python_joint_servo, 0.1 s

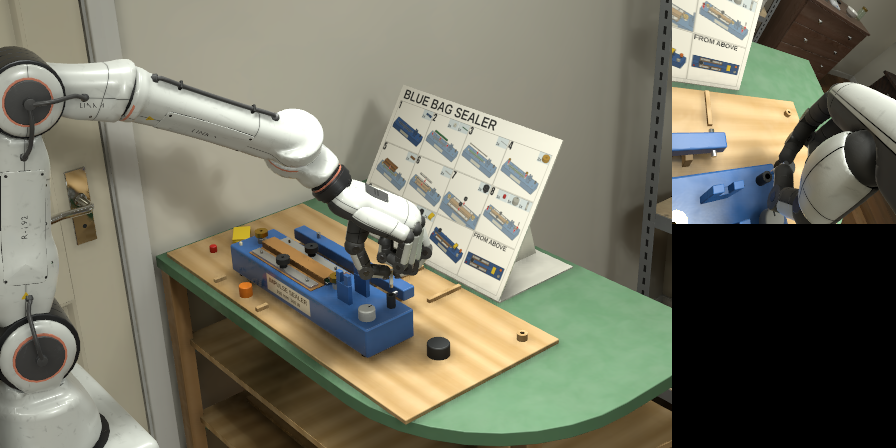R joints 8 2 117 -45 36 46, 611 -128 120, 2 -2 -100, 79 -61 3, 0, tips 24 55 154, 26 79 156, 9 64 89, -14 61 79, -31 60 72. Torso joints 457. Base. Camera -321 -1293 960, 52 73 -44, 80 -60 -5
arm.servo_j([0.142, 0.032, 2.039, -0.785, 0.635, 0.799])
arm.gripper.move(0.000)
arm.move_thumb(0.024, 0.055, 0.154)
arm.move_index(0.026, 0.079, 0.156)
arm.move_middle(0.009, 0.064, 0.089)
arm.move_ring(-0.014, 0.061, 0.079)
arm.move_little(-0.031, 0.060, 0.072)
torso.move(0.457)
base.move(0.000, 0.000, 0.000)

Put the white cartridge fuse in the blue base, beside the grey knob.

arm.servo_j([0.141, 0.039, 2.043, -0.778, 0.634, 0.797])
arm.move_thumb(0.025, 0.058, 0.152)
arm.move_index(0.027, 0.075, 0.154)
